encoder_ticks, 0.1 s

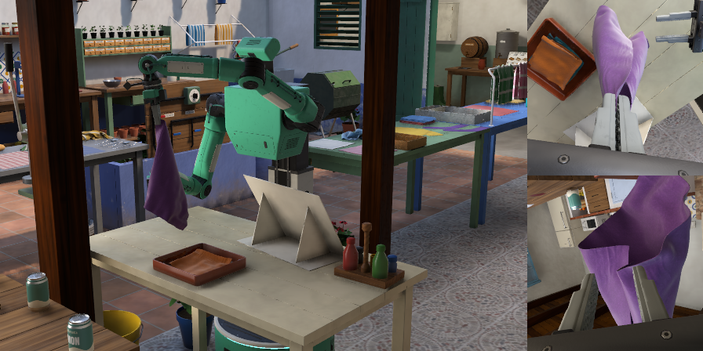R joints 7 14 -13 113 -119 44 141, 603 -79 198, 66 74 -13, -75 66 1, 36. L joints 121 2 -111 53 125 -100 170, 671 2 492, -7 10 -99, -84 -54 0, 2. Torso joints 704. Base. Camera 2298 1907 887, -74 -63 -24, -65 76 -1
2133,2205,1896,3332,696,2545,3653,36,3424,2066,782,2654,3472,905,3977,2,704,0,0,2048

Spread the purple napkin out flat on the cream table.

2147,2208,1893,3310,739,2532,3618,36,3417,2050,778,2605,3474,889,3995,0,704,0,0,2048
